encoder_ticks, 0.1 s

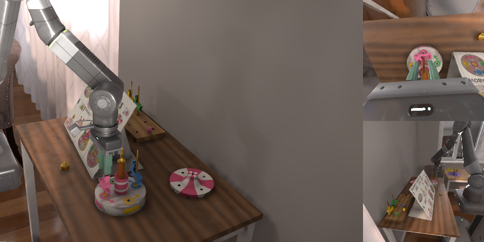R joints 39 35 95 0 49 -40, 370 -332 941, 0 0 -100, -3 100 0, 25. Torso joints 478. Base. Camera 10 -1172 1570, 53 72 -45, 83 -55 10
2487,2452,3131,2048,2611,1590,25,478,0,0,2048

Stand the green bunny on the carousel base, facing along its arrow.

2488,2421,3118,2048,2655,1590,25,478,0,0,2048
